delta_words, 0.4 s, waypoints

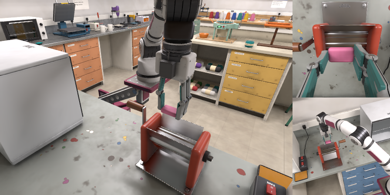R 69 254 391, 0 100 -1, 82 0 -58, 49. Camera 487, 0 50 87, 100 -1 0

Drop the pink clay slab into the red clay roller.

R right 17 down 15 near 6 tipaway 0 close 9
